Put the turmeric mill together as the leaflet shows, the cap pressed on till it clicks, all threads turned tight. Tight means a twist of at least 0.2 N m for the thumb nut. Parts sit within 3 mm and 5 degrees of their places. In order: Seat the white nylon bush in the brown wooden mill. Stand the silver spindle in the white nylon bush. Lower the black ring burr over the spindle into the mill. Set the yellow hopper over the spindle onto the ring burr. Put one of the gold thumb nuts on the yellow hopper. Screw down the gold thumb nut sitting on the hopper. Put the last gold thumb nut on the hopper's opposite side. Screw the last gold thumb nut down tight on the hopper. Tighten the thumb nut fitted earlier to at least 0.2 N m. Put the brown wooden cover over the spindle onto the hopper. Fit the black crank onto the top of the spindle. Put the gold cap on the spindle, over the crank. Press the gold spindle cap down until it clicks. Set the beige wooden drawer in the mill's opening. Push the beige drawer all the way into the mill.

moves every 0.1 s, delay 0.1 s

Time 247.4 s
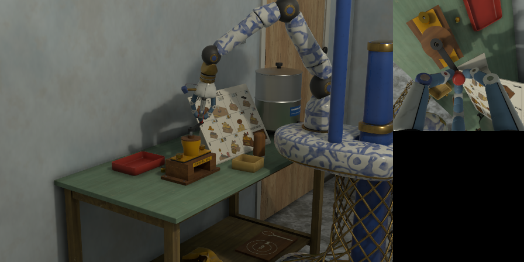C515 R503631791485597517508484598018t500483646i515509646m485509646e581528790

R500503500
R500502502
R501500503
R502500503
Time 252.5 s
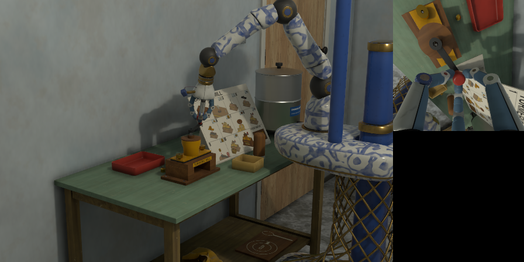C515 R502633793487597520500480598018t500483645i515509646m485509646e579530789

R501507503494500503500
R501509502494500504500
R501508501496500503500
R500506500
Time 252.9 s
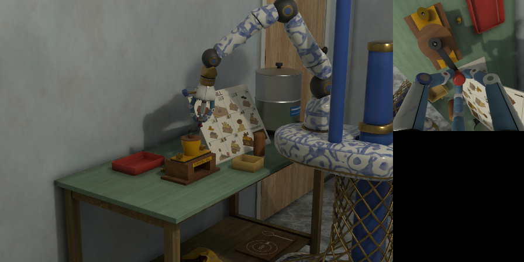C515 R502635794483598513500487599018t500484645i515509646m485509646e580529792

R500505499501500499500i473480480m531480474
hold
hold
Rt500522487i473479479m531479473
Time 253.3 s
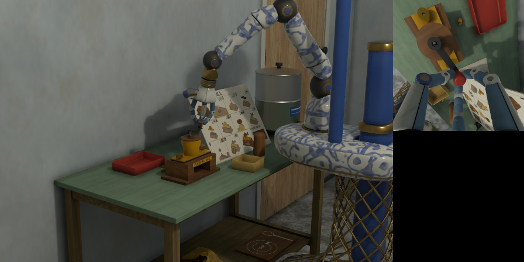C515 R502637793482598512500488599018t500485645i514510646m485509647e580529792

hold
hold
R500498500
R500495500
R500491499501500499500
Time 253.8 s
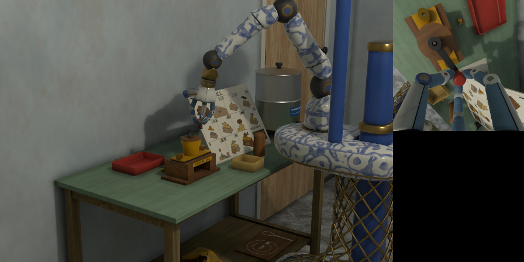C515 R502636794482598512500488599018t500484645i515509646m485509646e580529792

R501488498501501499500
R503489494502504498500
R506491491503507498500
R508495488505509498500i472482480m529481475
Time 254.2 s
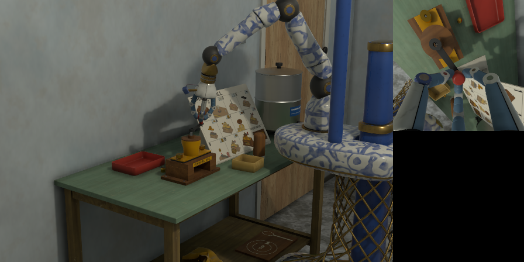C515 R503632792485598515504486599018t500483645i515508646m486508645e581528791

R508498487505509498500
R506500488504507498500
R504500492503505499500t500525486i475481481m532483475
R503500496
